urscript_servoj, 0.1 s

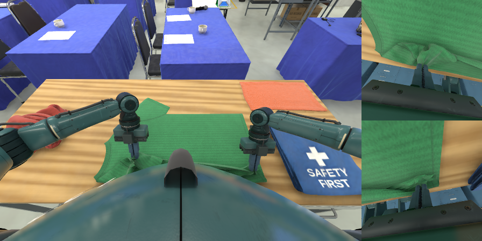R joints 53 52 -84 91 87 -94 39, 313 -286 839, -55 -1 -83, 1 -100 0, 4. L joints 52 38 -73 95 83 -101 54, 344 176 882, -48 0 -88, -1 -100 1, 4. Torso joints 484. Base. Head 0 52. Camera 104 0 1405, 62 0 -79, 0 -100 0
servoj([0.9187, 0.8996, -1.4652, 1.5953, 1.5241, -1.6334, 0.6847]) # right
rq_move(246) # right
servoj([0.9015, 0.6654, -1.2788, 1.6512, 1.4539, -1.7687, 0.9428]) # left
rq_move(247) # left
set_torso([0.484])
set_base([0.000, 0.000, 0.0000])
set_head([0.0007, 0.9070])

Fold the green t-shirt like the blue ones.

servoj([0.9199, 0.8601, -1.4686, 1.5218, 1.5508, -1.6706, 0.6529]) # right
rq_move(249) # right
servoj([0.9041, 0.6071, -1.2865, 1.5038, 1.4613, -1.7730, 0.8550]) # left
rq_move(248) # left
set_head([0.0021, 0.9069])
